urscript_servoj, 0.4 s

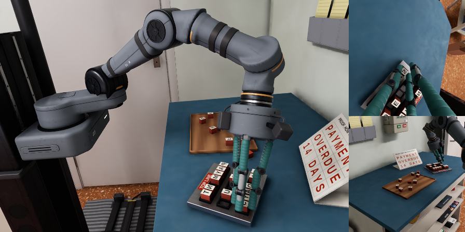R joints -16 47 53 63 -49 78 168, 555 -309 46, -20 -37 -91, -45 -79 42, 26. Torso joints 697. Base. Camera 457 -711 424, -6 92 -39, 100 2 -9
servoj([-0.2757, 0.8167, 0.9180, 1.1000, -0.8632, 1.3652, 2.9360])
rq_move(204)
set_torso([0.697])
set_base([0.000, 0.000, 0.0000])

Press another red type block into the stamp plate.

servoj([-0.2718, 0.8134, 0.9189, 1.1024, -0.8624, 1.3731, 2.9311])
rq_move(255)
set_torso([0.696])
set_base([0.000, 0.000, -0.0001])
